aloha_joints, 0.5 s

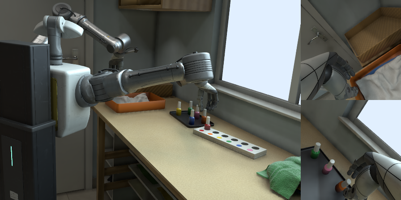R joints 98 102 -105 124 62 -58 76, 581 -494 87, -1 0 -100, 92 -39 0, 36, tips 14 25 134, 25 77 135, 6 76 136, -12 77 131. L joints 130 39 -105 112 108 -86 144, 571 37 167, -5 -9 -99, -54 -84 11, 28, tips 15 -28 134, 25 -72 135, 6 -73 136, -11 -73 131. Torso joints 526. Base. Camera -917 -1008 517, 85 47 -25, 50 -87 5
[2.271, 0.682, -1.828, 1.960, 1.878, -1.501, 2.516, 0.27, 0.015, -0.028, 0.134, 0.025, -0.072, 0.135, 0.006, -0.073, 0.136, -0.011, -0.073, 0.131, 1.702, 1.776, -1.836, 2.162, 1.087, -1.016, 1.322, 0.34, 0.014, 0.025, 0.134, 0.025, 0.077, 0.135, 0.006, 0.076, 0.136, -0.012, 0.077, 0.131, 0.526, 0.000, 0.000, 0.000]

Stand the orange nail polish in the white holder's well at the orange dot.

[2.271, 0.682, -1.828, 1.960, 1.878, -1.501, 2.515, 0.27, 0.015, -0.028, 0.134, 0.025, -0.073, 0.135, 0.006, -0.073, 0.136, -0.011, -0.073, 0.131, 1.731, 1.766, -1.930, 2.164, 1.028, -0.969, 1.370, 0.34, 0.014, 0.025, 0.134, 0.025, 0.076, 0.135, 0.006, 0.076, 0.136, -0.012, 0.077, 0.131, 0.526, 0.000, 0.000, 0.000]
